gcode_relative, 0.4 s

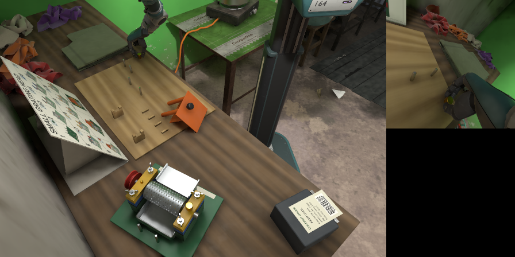R -232 -617 831, 0 -1 -100, -31 -95 1, 13, tips 16 30 124, 24 56 125, 7 60 126, -10 40 62, -21 39 56. Base. Camera 837 -440 1556, -64 4 -77, 8 100 -2

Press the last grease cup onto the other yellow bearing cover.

G91 G1 X0.0 Y-0.3 Z18.0 A0.1 B-0.1 C0.5 S0.0
M100 (thumb) 0.0 1.9 -0.4
M100 (ring) 0.1 0.8 -1.4
M100 (little) 0.0 1.0 -0.4
